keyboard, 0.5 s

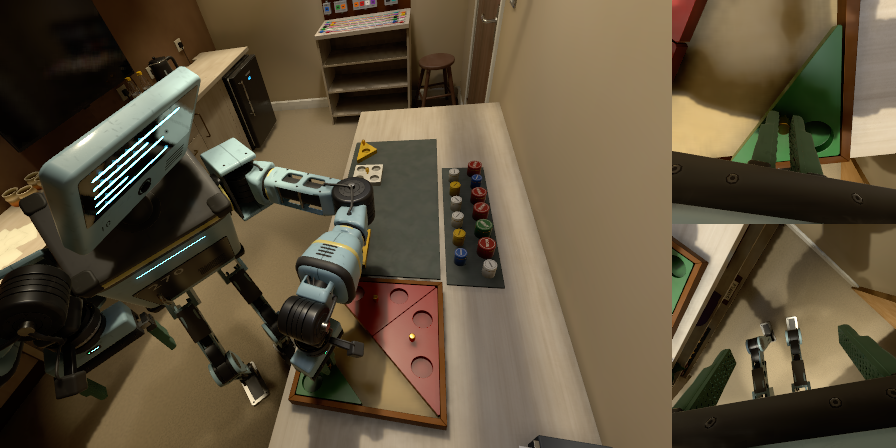R -431 494 213, 0 100 0, -78 0 -63, 110. L -143 709 277, 0 100 1, -53 1 -85, 13. Base. Camera 767, -12 70 70, 98 17 0

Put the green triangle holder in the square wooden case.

L> a1 f6 s1 x13
